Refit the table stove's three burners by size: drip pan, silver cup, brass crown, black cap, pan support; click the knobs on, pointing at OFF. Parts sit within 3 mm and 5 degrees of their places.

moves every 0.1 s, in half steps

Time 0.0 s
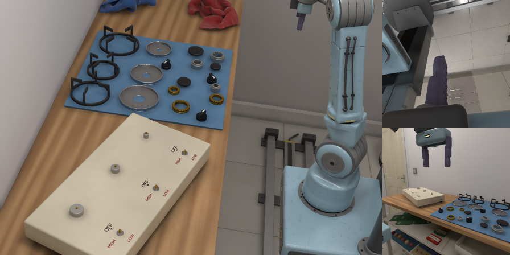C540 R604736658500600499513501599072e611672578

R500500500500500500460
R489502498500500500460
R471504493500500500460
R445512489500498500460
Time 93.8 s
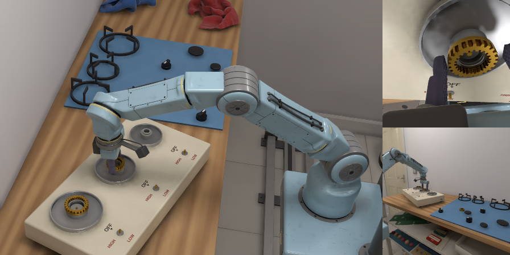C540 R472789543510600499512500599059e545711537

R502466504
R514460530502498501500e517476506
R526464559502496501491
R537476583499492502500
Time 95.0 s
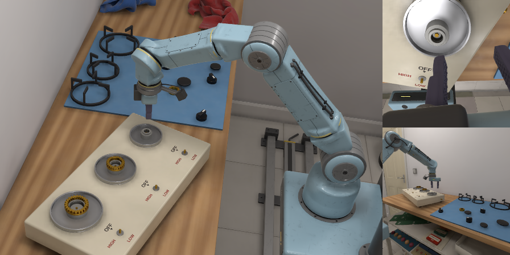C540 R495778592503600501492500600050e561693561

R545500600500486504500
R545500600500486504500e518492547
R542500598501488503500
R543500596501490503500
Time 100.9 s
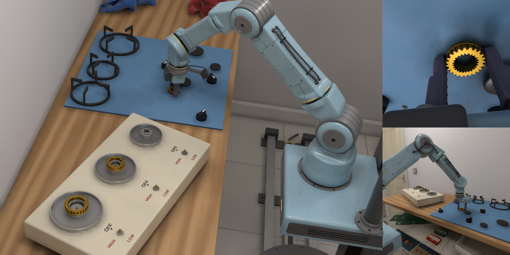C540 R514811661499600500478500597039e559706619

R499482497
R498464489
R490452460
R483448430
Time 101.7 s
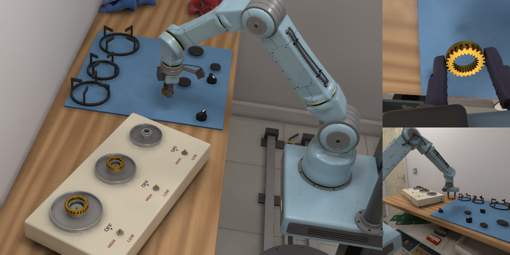C540 R507793635499600500478500598039e564695602

R475466398
R475470401
R475470398
R475472398
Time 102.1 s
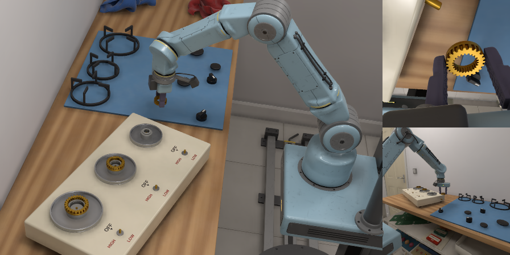C540 R502787613499600500478500597039e566691589

R474476396
R474480396
R475486401
R478492405
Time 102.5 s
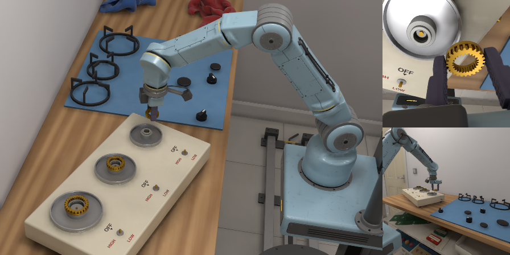C540 R496783591499600500478499597039e566691578

R481500426
R486504448
R493502474
hold
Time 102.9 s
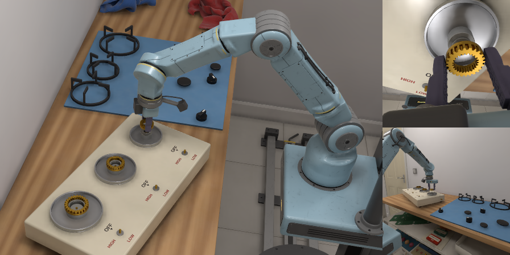C540 R493783581499600500478499597039e565692573

R500500500
hold
R500502500
R502508501
R502518501
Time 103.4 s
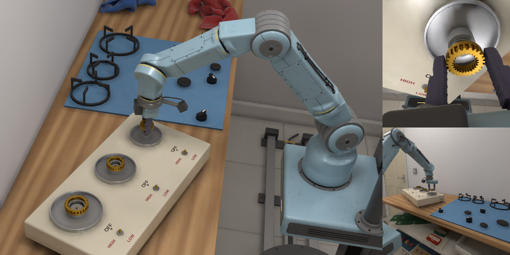C540 R494785581499600500478500597039e565693573

R500522500e492508495
R498522499e491508492
R500518500e493506496
R499512502e496504500
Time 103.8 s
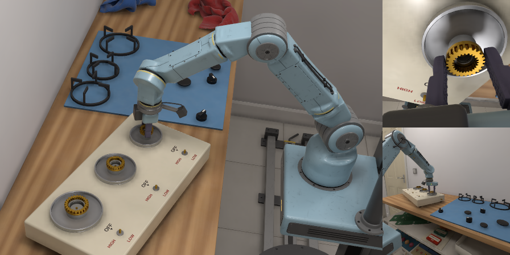C540 R494789581499600500478500597039e563694572

Re497502501
hold
R500504500
hold
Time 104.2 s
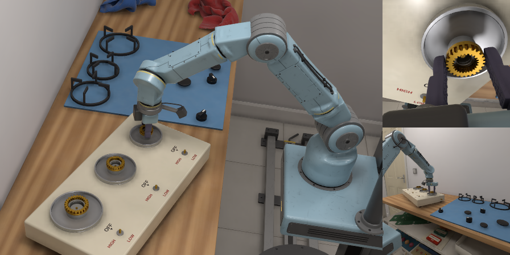C540 R493789581499600500478499597039e562694572

R500502500500500500510
R500502500500500500509
hold
hold
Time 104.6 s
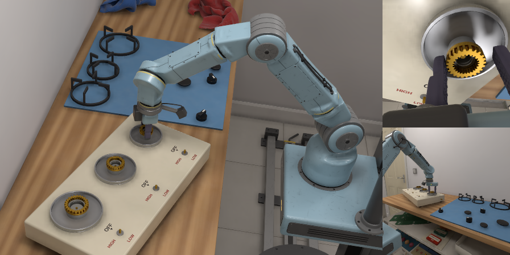C540 R493790581499600500478499597048e562695572

hold
R502496497
R502490494
R502476497
R502466504
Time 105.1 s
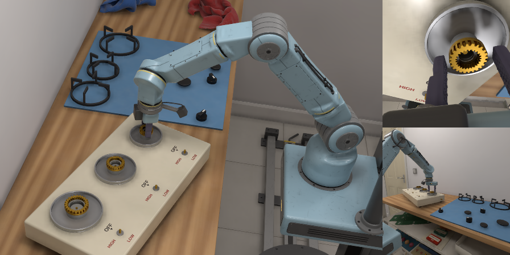C540 R494787581499600500478500597048e564693572

R509462530
R517470558500498500520
R524484584
R528498597498498499500
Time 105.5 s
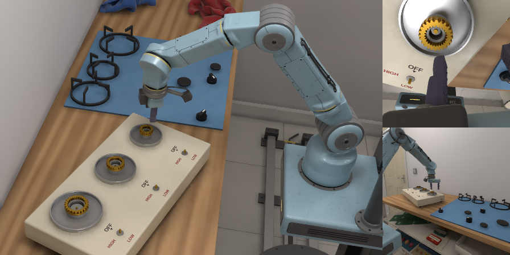C540 R497781592499600500477500597063e568690578

R531506600500496500500
R531510600
R531512600500496500500
R528514601
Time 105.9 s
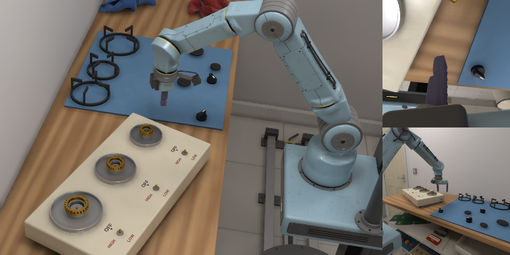C540 R504783614499600500474500597068e569688589

R529516599500496500500e498508544
R531518600
R529518599500496500500
R531516603502496501500
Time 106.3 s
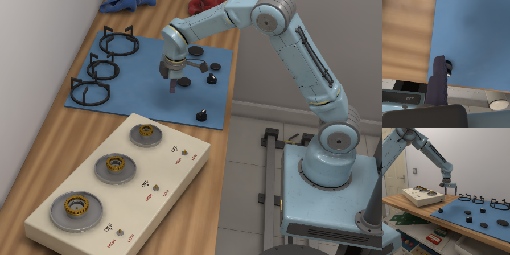C540 R511786636499600499472501596068e569690600

R530518602503496499500
R531520600501496498500
R530520598500496500500
R531518600500496500500
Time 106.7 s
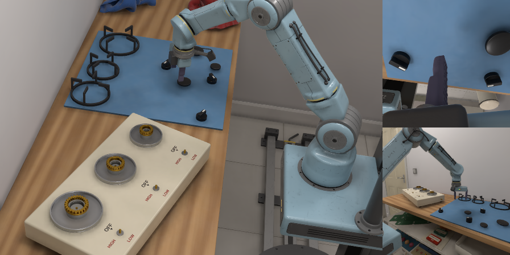C540 R517791658499600500469500595068e569694612

R529518599500496500500
R529522599500496500500
R531522600502496501500
R531520600502496501500
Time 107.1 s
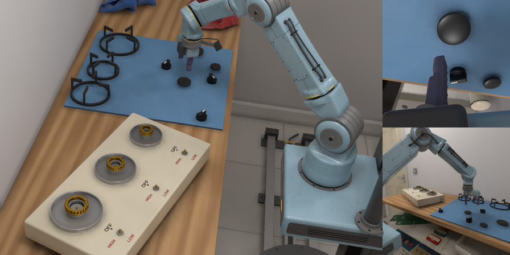C540 R524795680499600500465500594068e569701627

R530520598500496500500
R529520599e502544560
R529522599500498500500
R529520599502496501500
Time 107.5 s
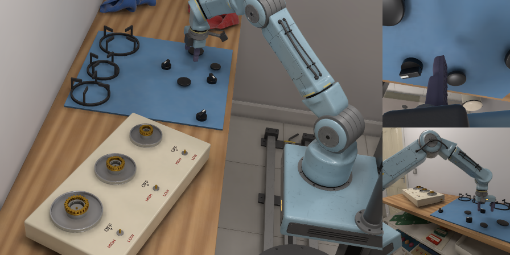C540 R531799701499600499463500593068e571710641

R530520598502496501500
R527518591
R523516572
R515510550
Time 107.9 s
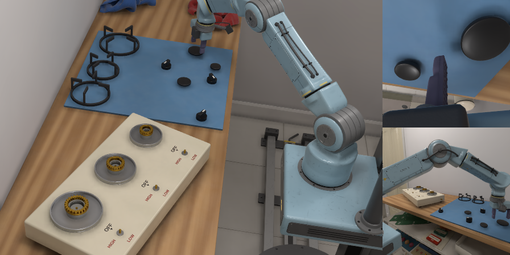C540 R537804720499600500462500592068e574722654

R507504526
hold
hold
hold
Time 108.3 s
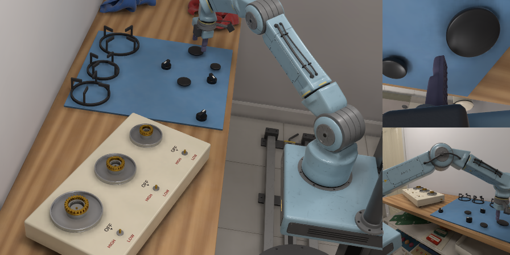C540 R538804723499600500461500592068e574725656

R490506496
R484512492
R485520493
R492524497
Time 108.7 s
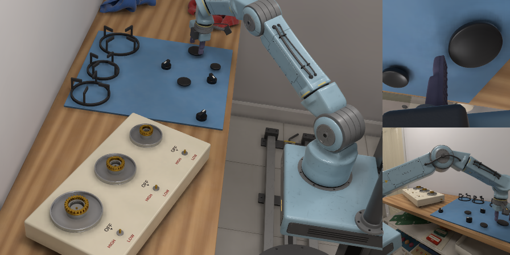C540 R535807722499600500462500592068e573726656

R497522501
R497516501500498500494
R499508502
R500504504
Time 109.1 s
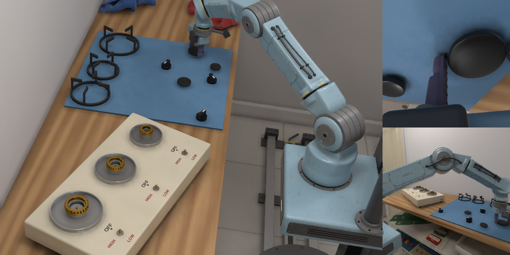C540 R535810723499600500461500592062e572728656

R500500504
hold
hold
R500500500500500500493
hold
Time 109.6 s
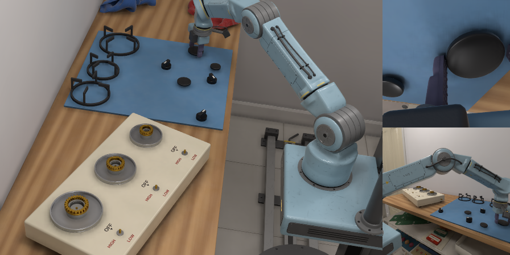C540 R535810723499600500461500592062e572729657

hold
hold
R500496500
R499482497500500500496
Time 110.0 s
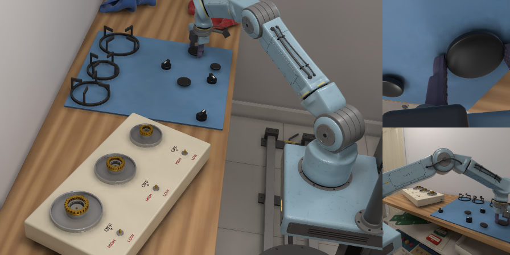C540 R535810723499600500461500592058e572729657

R496464488
R483460456
R469464423
R462468404500498500500
